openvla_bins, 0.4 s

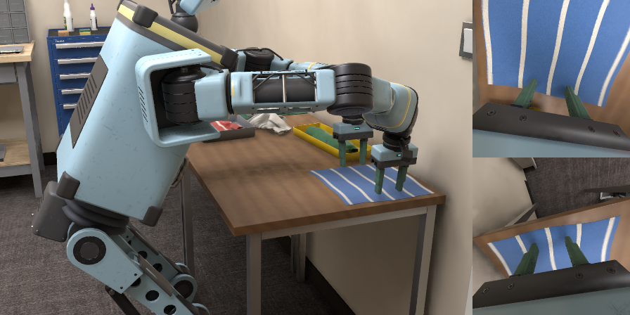R 409 80 1467, -2 90 43, -96 10 -26, 52. L 353 12 1658, 4 97 24, -96 10 -26, 55. Base. Camera 1381, -1 -94 -34

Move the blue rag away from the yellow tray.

127 133 129 127 130 128 122 127 134 128 128 130 129 127 128 128 128
